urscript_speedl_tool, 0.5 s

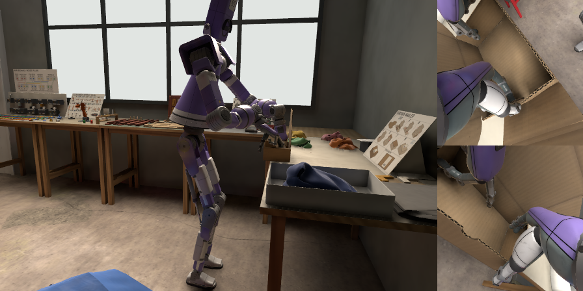R 275 316 1457, -9 94 -32, 97 0 -26, 95, tips 15 -8 124, 24 103 125, 9 100 125, -10 41 65. L 369 338 1623, 27 88 39, 5 -41 91, 53, tips 22 -35 124, 20 -48 116, -4 -159 93, -10 -38 58. Base. Camera 1165, 0 20 98, 100 -2 0

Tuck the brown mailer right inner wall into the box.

speedl(in_tool([-0.003, 0.005, 0.001, -0.01, 0.01, -0.02]), a=5) # right
rq_move(2) # right
set_thumb([0.000, 0.000, 0.000]) # right
set_index([0.000, 0.000, 0.000]) # right
set_middle([-0.006, 0.006, -0.001]) # right
set_ring([0.000, 0.000, 0.000]) # right
speedl(in_tool([0.000, 0.000, 0.000, 0.00, 0.00, 0.00]), a=5) # left
rq_move(153) # left
set_thumb([0.000, 0.000, 0.000]) # left
set_index([0.000, 0.000, 0.000]) # left
set_middle([0.000, 0.000, 0.000]) # left
set_ring([0.000, 0.000, 0.000]) # left
set_base([0.000, 0.000, 0.000])
